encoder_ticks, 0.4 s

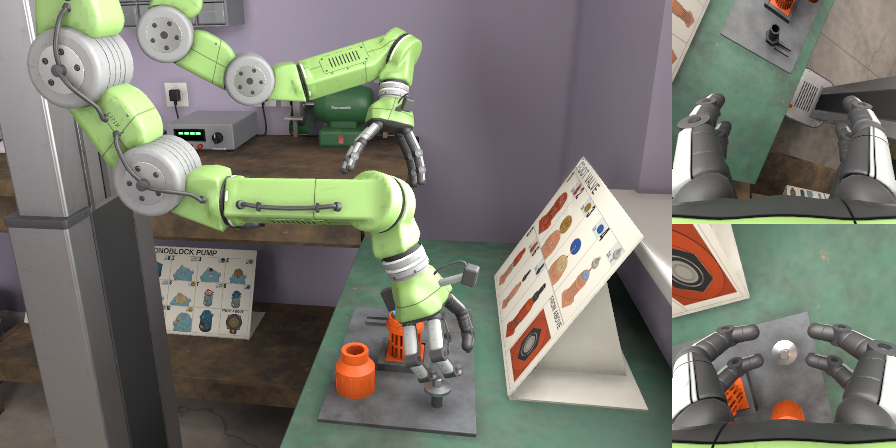R joints -2 -11 29 72 152 77 -96, 547 -209 77, 41 -9 -91, -22 -97 -1, 47, tips 18 -32 131, 18 31 131, -18 32 130, -18 -31 130. L joints 21 -31 77 57 139 157 126, 404 213 235, -8 -46 -88, -89 -37 27, 126, tips 18 74 147, 18 -74 147, -18 -74 147, -18 74 147. Torso joints 829. Base. Camera 536 -963 564, -18 92 -34, 98 18 -3
2029,1927,2379,2862,3775,2930,958,47,18,-32,131,18,31,131,-18,32,130,-18,-31,130,2287,1698,2927,2699,3626,3835,3487,126,18,74,147,18,-74,147,-18,-74,147,-18,74,147,829,0,0,2048

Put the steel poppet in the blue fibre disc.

2026,1930,2375,2859,3774,2924,965,46,18,-30,131,18,30,131,-18,30,130,-18,-30,131,2287,1699,2927,2698,3626,3835,3487,126,18,74,147,18,-74,147,-18,-74,147,-18,74,147,829,0,0,2048
